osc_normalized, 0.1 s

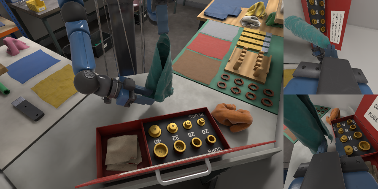R 600 105 187, -3 88 -47, 100 4 0, 32. L 525 150 405, 72 3 -70, 70 -5 72, 0. Base. Camera 947 58 625, -64 4 -77, 8 100 -2

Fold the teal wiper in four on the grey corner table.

[0.000, 0.036, -0.019, 0.000, 0.000, 0.000, 0.32, 0.000, 0.000, 0.000, 0.000, 0.000, 0.000, 0.98, 0.000, 0.000, 0.000]
